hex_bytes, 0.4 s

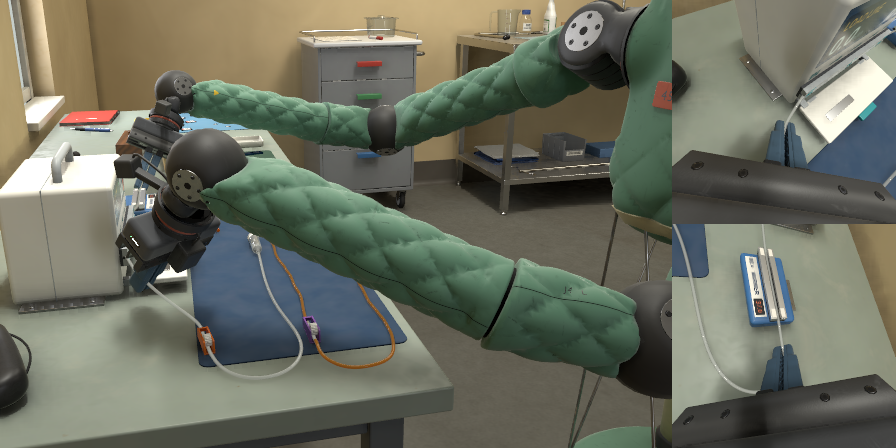R -383 358 1319, -26 77 -58, -87 -45 -20, 2. L -248 346 814, -51 78 37, 59 0 81, 2. Camera 387, 0 32 95, 100 1 0

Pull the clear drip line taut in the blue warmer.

8007FE7F7800800801FFD802802801800800801FFF
